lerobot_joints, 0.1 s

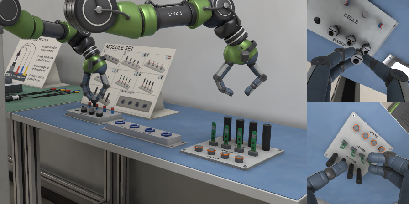R joints 20 -3 100 -18 -61 -152, 471 -397 183, 0 0 -100, -71 71 0, 32, tips 0 -25 129, 12 24 131, -12 24 131. L joints 8 -1 84 39 -74 99, 472 213 96, -1 1 -100, 43 -90 -2, 11, tips 0 16 145, 12 -12 147, -12 -13 147. Torso joints 836. Base. Camera -533 -1002 388, 72 66 -20, 68 -73 2
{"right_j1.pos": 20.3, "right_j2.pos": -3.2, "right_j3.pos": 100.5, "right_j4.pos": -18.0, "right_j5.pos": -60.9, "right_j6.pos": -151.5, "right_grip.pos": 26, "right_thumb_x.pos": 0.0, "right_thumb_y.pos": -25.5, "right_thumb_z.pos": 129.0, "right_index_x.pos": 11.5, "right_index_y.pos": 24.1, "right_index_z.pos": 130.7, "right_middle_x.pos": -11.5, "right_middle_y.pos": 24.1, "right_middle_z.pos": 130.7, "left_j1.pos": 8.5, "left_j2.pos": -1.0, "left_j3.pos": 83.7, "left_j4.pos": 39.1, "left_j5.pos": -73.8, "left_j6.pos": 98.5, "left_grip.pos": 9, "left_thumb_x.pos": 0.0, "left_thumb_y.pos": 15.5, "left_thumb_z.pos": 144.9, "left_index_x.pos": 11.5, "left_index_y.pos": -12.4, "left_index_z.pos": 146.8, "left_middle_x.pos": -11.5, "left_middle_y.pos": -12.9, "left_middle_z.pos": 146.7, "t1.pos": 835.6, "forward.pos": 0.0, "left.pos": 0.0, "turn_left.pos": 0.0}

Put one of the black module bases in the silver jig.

{"right_j1.pos": 20.3, "right_j2.pos": -3.2, "right_j3.pos": 100.5, "right_j4.pos": -17.9, "right_j5.pos": -60.9, "right_j6.pos": -151.6, "right_grip.pos": 26, "right_thumb_x.pos": 0.0, "right_thumb_y.pos": -25.5, "right_thumb_z.pos": 129.0, "right_index_x.pos": 11.5, "right_index_y.pos": 24.7, "right_index_z.pos": 130.6, "right_middle_x.pos": -11.5, "right_middle_y.pos": 24.7, "right_middle_z.pos": 130.6, "left_j1.pos": -2.5, "left_j2.pos": -1.9, "left_j3.pos": 84.3, "left_j4.pos": 37.8, "left_j5.pos": -66.9, "left_j6.pos": 107.0, "left_grip.pos": 0, "left_thumb_x.pos": 0.0, "left_thumb_y.pos": 8.2, "left_thumb_z.pos": 142.2, "left_index_x.pos": 11.5, "left_index_y.pos": -6.5, "left_index_z.pos": 144.6, "left_middle_x.pos": -11.5, "left_middle_y.pos": -6.0, "left_middle_z.pos": 144.5, "t1.pos": 835.6, "forward.pos": 0.1, "left.pos": 0.1, "turn_left.pos": 0.0}
